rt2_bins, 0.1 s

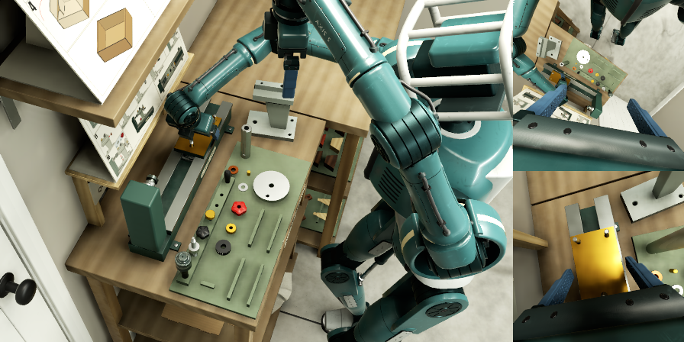R 535 -300 89, -14 -42 -90, -94 33 -1, 95. L 349 -48 563, 0 0 -100, 0 100 0, 110. Base. Camera 456 743 1324, -5 -59 -80, -100 3 4

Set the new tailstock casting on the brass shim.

0 126 128 133 128 128 129 36 128 128 128 128 128 128 0 128 128 128
